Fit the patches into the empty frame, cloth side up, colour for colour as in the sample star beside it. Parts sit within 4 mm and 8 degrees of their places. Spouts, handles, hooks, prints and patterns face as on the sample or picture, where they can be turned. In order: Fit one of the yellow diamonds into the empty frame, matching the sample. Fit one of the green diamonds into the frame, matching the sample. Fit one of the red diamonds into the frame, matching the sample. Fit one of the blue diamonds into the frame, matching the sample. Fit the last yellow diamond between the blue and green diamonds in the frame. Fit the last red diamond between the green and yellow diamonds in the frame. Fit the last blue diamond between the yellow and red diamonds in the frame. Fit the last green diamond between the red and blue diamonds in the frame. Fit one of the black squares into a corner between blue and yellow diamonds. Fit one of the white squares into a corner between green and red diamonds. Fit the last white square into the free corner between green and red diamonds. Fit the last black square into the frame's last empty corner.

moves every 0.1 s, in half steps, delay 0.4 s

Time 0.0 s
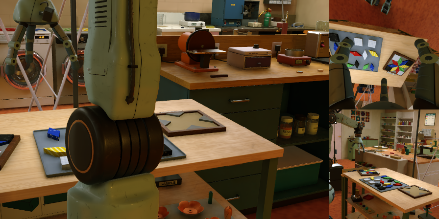C517 R430537472499600501400499496142t500418647i571541647m429541647e484460405

hold
B500499502
B500497507
B499494515
B498491523
B498488530
B498486536
B498483543
B498480549
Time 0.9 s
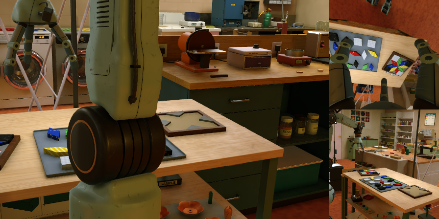C517 R429537470500600501400500494142t500418647i571541647m429541647e485460405

B498478556
B498476561
B498474565
B497472571
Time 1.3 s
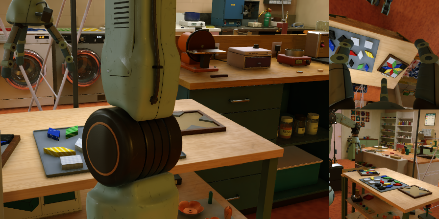C517 R428537464500600501401500483142t500418647i571541647m429541647e491460405

B497470574
B497469577
B497468580
B498467582
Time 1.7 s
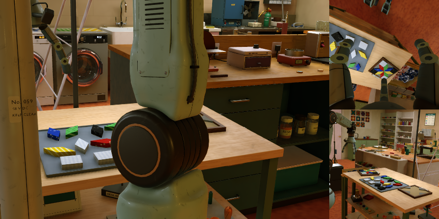C517 R428537453500600501406500466142t500418647i571541647m429541647e500460406

B498467582
B497468582
B497467583
B498467583
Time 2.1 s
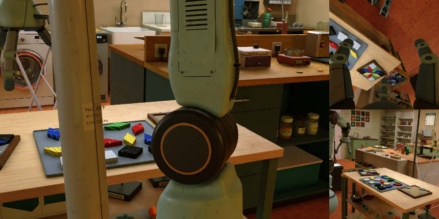C517 R431537439499600501417500445142t500418647i571541647m429541647e512460411

B498468579
B497469578
B497470576
B497471573
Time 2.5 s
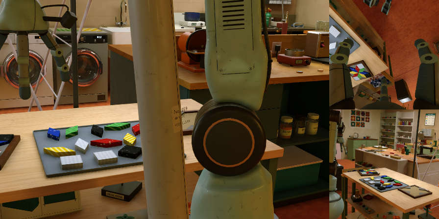C517 R438537425499600500433500426142t500418647i571541647m429541647e524460418

B498473569
B498475563
B498477558
B497479553
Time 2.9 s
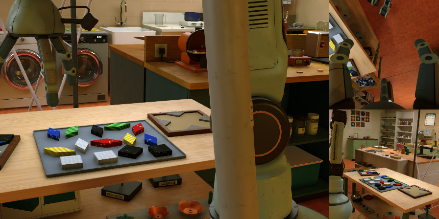C517 R447537415499600500453500412142t500418647i571541647m429541647e532460428

B498482546
B498484540
B498487533
B498489527
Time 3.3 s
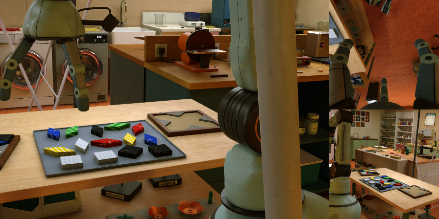C517 R458537407499600500473500404142t500418647i571541647m429541647e538460439

B499492520
B500495512
hold
hold
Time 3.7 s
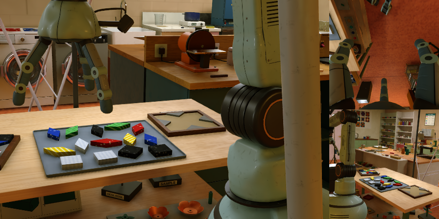C517 R463537405499600500483500401142t500418647i571541647m429541647e540460444

hold
hold
hold
hold
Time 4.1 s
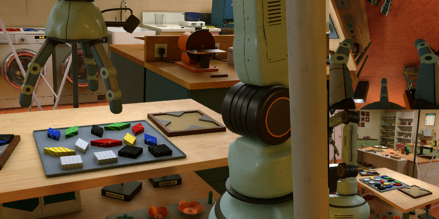C517 R465537404499600500487499401142t500418647i571541647m429541647e540460446

hold
R497502508t500512500i490494500m510494500
R492508523501500498500
R483520551t500510499i491495499m509495499
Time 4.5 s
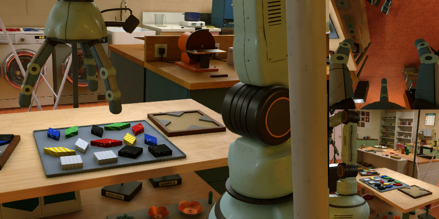C517 R465537404499600500487499401142t500418647i571541647m429541647e540460446

R472534581t500507499i491495499m509495499
R464548604500502500500t500506500i490495500m510495500
R459560619t500505500i490494500m510494500
R458568627t500506500i489494500m511494500
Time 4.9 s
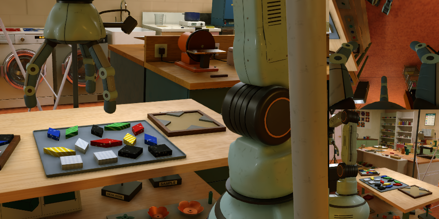C517 R464538407500600500487500401125t500429647i561535647m439535647e540460446

R458570625502502501500t500507500i490494500m510494500
R458572625t500508500i490494500m510494500
R457572625t500508500i490494500m510494500
R457572625t500509500i490494500m510494500
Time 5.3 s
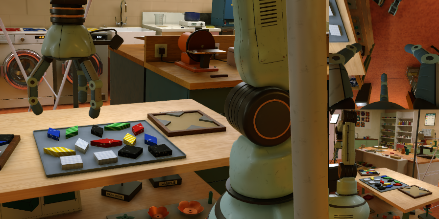C517 R455551434501600499486499401100t500438647i548528647m452528647e536460444

R457572625502502501500t500509500i490494500m510494500
R456572627t500511500i496497500m504497500
R457572625t500512500i496498500m504498500
R458572627503502503500t500512500
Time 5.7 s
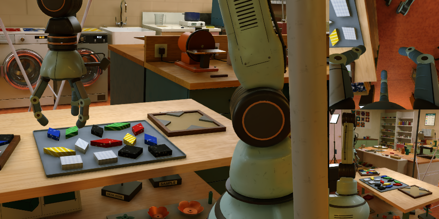C517 R447565458501600499486499401078t500447647i538522647m462522647e525463445

R457572623t500505499i490494498m510494498
R461570613t500504500i499499500m501499500
R466566598t500508498i491495497m509495497
R476554566502502501500t500502501i503502501m497502501
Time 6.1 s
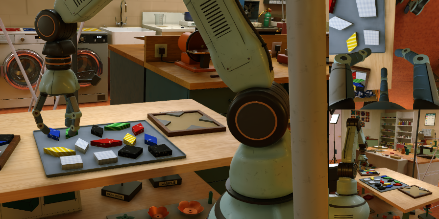C517 R437580485501600499485499401058t500460647i531518647m469518647e507471455

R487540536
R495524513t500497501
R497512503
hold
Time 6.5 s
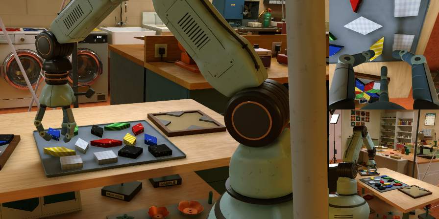C517 R430595509500600499484499401042t500469646i524514645m476514645e493484469

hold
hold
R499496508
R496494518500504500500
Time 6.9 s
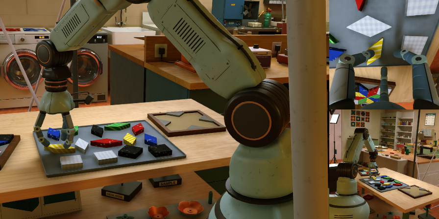C517 R428599512500600500483500401051t500466647i529517647m471516647e489489473

R493496531500508500500
R490502539500508500500
R493508530
R497512514500502500500
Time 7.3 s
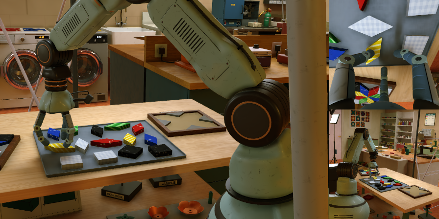C517 R428599513500600500483500402051t500466647i529517647m471517647e489489473

R499508502
hold
hold
hold
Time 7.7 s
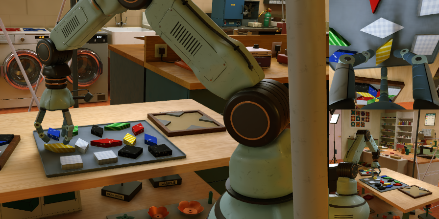C517 R426599519500600500478500402051t500466647i529517647m471517647e488492477

R500506500500498500500
R500514500500494500500
R500518500
R501520498
R501518498
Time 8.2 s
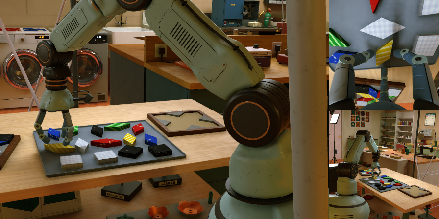C517 R426600519500600500478500402051t500466647i529517647m471517647e487493477

R500512500t500506500i494497500m506497500
Rt500512500i489494500m511494500
Rt500512500i489494500m511494500
Rt500501499i498498499m502498499
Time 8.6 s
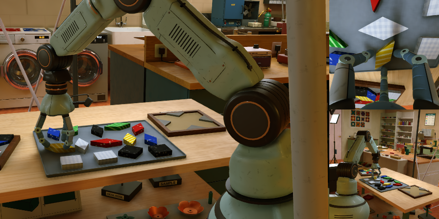C517 R426604519500600500480500402051t500466647i529517647m471517647e486495478

Rt500504497i494495496m506495496
Rt500506496i493495495m507494495
Ri493496497m507496497
Rt500506498i494496498m506496498
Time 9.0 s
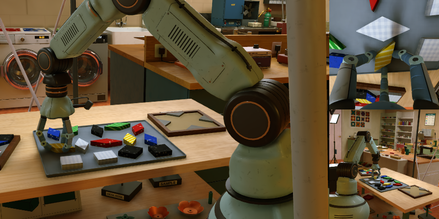C517 R426605519500600500480500402041t500471648i525515648m475515648e486495478

hold
R500492500
R500484500
R501472503
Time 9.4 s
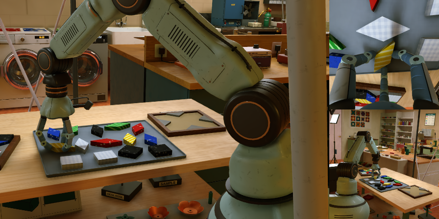C517 R426605519500600500480500402041t500470646i524514646m476514646e486495478

R506464507500502500500
R526460522500510500500
R551462542500520500500
R580470567500532500500
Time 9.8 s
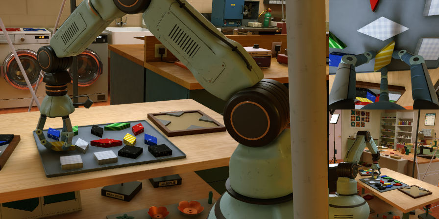C517 R426603519500600500480500402041t500470646i524514647m476514647e486494478

R601480586500542500500
R610490596501546498500
R612498596501546498500
R614500597501546498500i495495497m505495497
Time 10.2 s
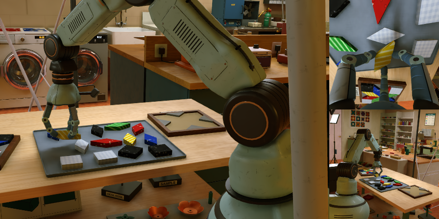C517 R432595524500600500473500404041t500470646i524514647m476514647e492490478

R614500597501546498500
R613500599501548498500
R611500598500546500500
R613502599501546498500
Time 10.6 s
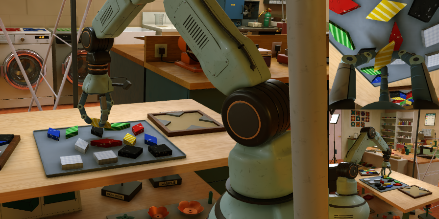C517 R455593544500600500443500418041t500470646i524514647m476514647e502486486

R612504596501546498500
R610506596501546498500
R610510596503546499500
R609516593503546499500
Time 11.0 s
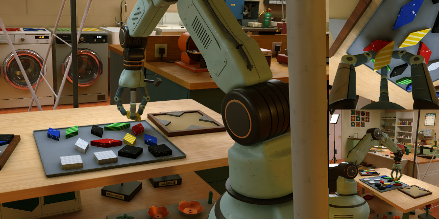C517 R480592566499600499418499443041t500470647i524514646m476514646e511488497

R606518590501544498500
R586518574501534498500
R558516551503524499500
R532512529502514501500
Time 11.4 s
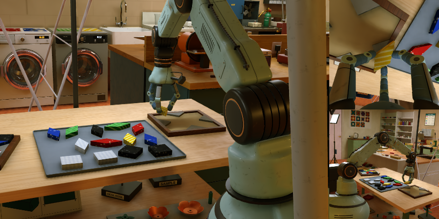C517 R505594587500600499403500475041t500470647i524514646m476514646e522496510

R511508510i496495499m505495499
hold
R500502500501500498500
hold
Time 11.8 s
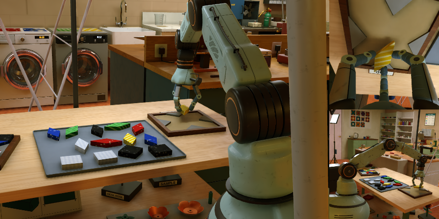C517 R524597603500600499400500502041t500470647i524514646m476514646e531507522

hold
hold
R497500503
R497502508
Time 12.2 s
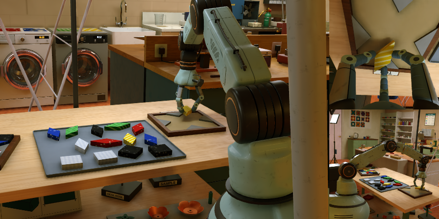C517 R525599605500600500400500504041t500470647i525514646m476514647e532509523

R497506509
R496508505
R498510499
R500510500
R500510500
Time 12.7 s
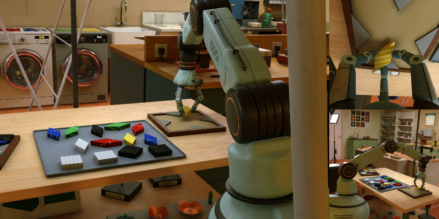C517 R525599606500600500400500504041t500470647i525514646m476514647e532510523

R498510499
R498510499
R500508500t500507498m504494498
R500504500
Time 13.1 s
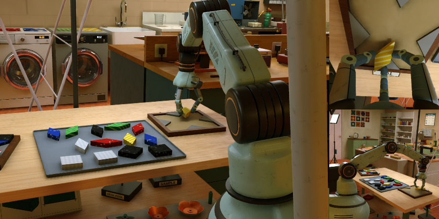C517 R524601606500600500400500504041t500470647i525514646m476514647e532512524

hold
hold
Rt500505499i497497499m503497499
Rt500501500i499499500m501499500
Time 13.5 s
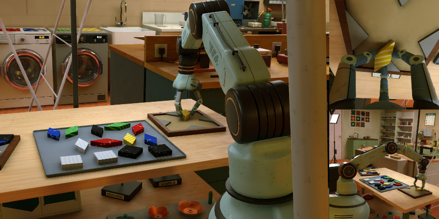C517 R524603606500600500400500504041t500470647i525514646m476514647e532512525

Rt500499500i501501500m499501500
Rt500497500i503501500m497501500
hold
Ri502501500
Rt500501500m498501500
R500494500i501501500
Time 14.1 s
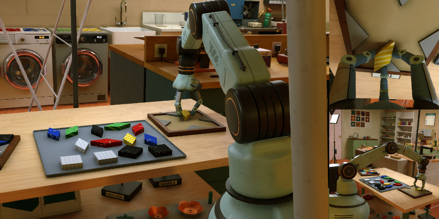C517 R524603606500600500400500504044t500468647i525514647m475514647e532512524

R496484499t500502499i498500499m503500499
R489472496500504500500t500505498i493497498m508497498
R473464486500514500500t500502500i499500500m502500500
R443462469500530500500t500504499i496498499m504498499
R413464451500544500500t500500501i502501501m498501501
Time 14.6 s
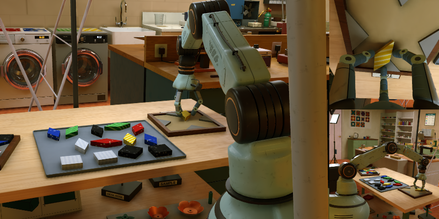C517 R524603606500600500400500504048t500467647i528515647m472515647e532512524

R392472439500556500500
R378484432500564500500
R372498430500566500500
R374510431498566499500
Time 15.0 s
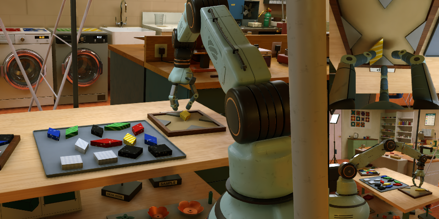C517 R515594601500600500402500520039t500471646i524514646m477514646e526504518

R376520431498564499500
R387528435500560500500
R412528449500548500500
R440526465499532502500
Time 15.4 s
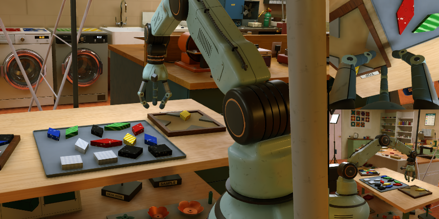C517 R492592588500600501418500558043t500470647i526515646m475515647e516499511

R469520485499516502500
R489514494
R498506499500502500500
hold
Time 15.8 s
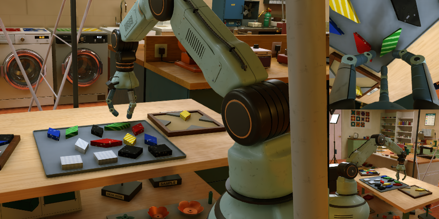C517 R468597575501600500450500586043t500470647i526515646m475515647e505500504

hold
R499504502499496502500
R497508501500492500500
R498512499500494500500
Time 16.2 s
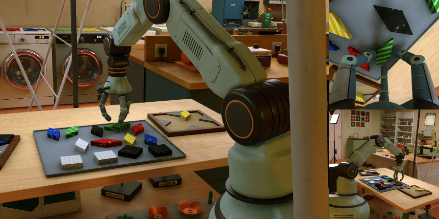C517 R464600572500600500457500590043t500470647i526515646m475515647e503501504

R498514499500496500500
R500512500
R500508500t500506500i495497500m505497500
Rt500513500i490494500m511494500
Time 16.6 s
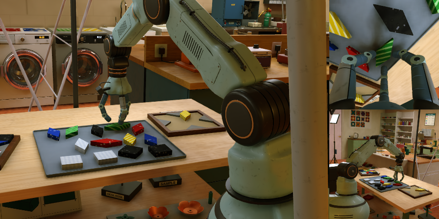C517 R464601573500600500454500589043t500470647i526515646m475515647e503502504

R500502500t500513500i490494500m511494500
Rt500504498i497498498m504497498
Rt500503497i494496496m507495495
Rt500504497i493495496
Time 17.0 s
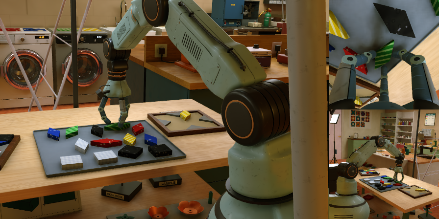C517 R464603572500600500453500588041t500472647i525514646m476514647e502503505

hold
hold
R502502501
R502494501
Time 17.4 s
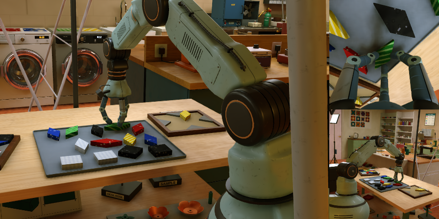C517 R464603573500600500453500588031t500477647i521513647m480513647e502503505

R500482500
R502464501
R509452503500504500500
R532452516500512500500
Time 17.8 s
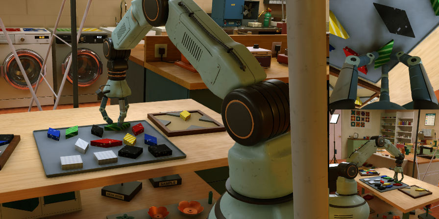C517 R464603573500600500453500588030t500477647i518513646m482513646e502503505

R562460529500520500500
R597476548500532500500
R625492561500540500500
R635506567500544500500
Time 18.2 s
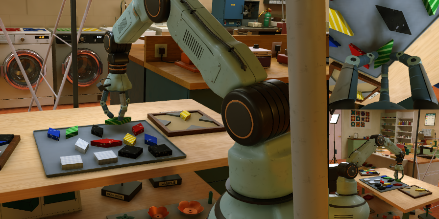C517 R465596573500600500454500589029t500476647i518513646m482513646e504500503

R632514563500544500500
R609520551501536498500
R578522537501526498500
R539518521
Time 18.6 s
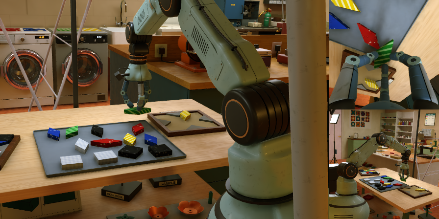C517 R488591585500600500479500598029t500476647i518513646m482513646e516497509

R514514507501504498500
hold
hold
R500500500
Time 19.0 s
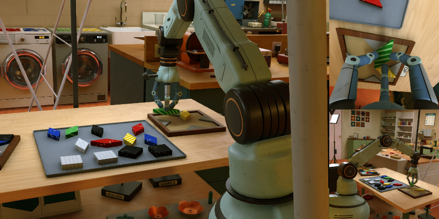C517 R508594594500600500502500600029t500476647i518513646m482513646e524500515

hold
hold
R500504500500502500500
R501506498
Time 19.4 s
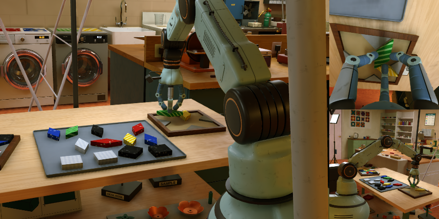C517 R510596595500600500503500600029t500476647i518513646m482513646e524501516

R501508498
R503510499
R504510499
R508506501
R506506500
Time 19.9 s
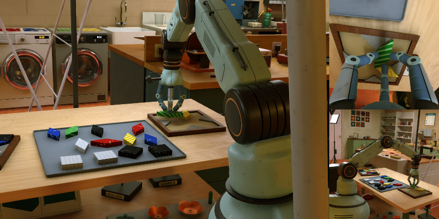C517 R510597595500600500504500600029t500476647i518513646m482513646e524502516

R504506499
R503506499
R500506500
R500506500
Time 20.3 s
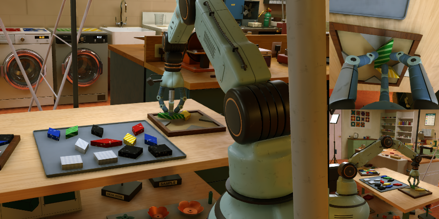C517 R511599595500600500504500600029t500476647i518513646m482513646e525502517

R500506500
hold
hold
hold
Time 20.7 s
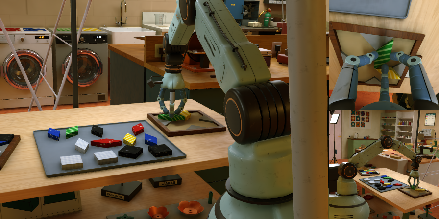C517 R512600595500600500504500600029t500476647i518513646m482513646e525502517

Rt500505497i497496498m503496498
Rt500501499i501499500m499498500
Rt500497500i505501501m494501501
Rt500495500i507502501m493502501
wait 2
